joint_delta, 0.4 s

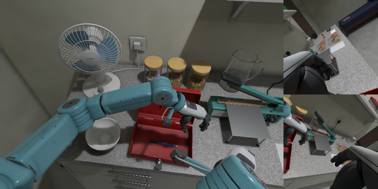R joints 116 14 -89 98 -105 90 -95, 477 6 312, 0 0 -100, 100 0 0, 96, tips 15 -12 123, 21 106 124, 4 106 125. L joints 68 37 -52 82 72 -62 4, 603 166 163, 2 -19 -98, -83 54 -12, 45, tips 15 -17 125, 21 -77 125, 4 -77 126. Torso joints 379. Camera 252 19 762, 39 51 -77, 79 -61 -1

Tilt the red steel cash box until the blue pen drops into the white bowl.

L508412459331517505268501t500500500i500499500m500500500
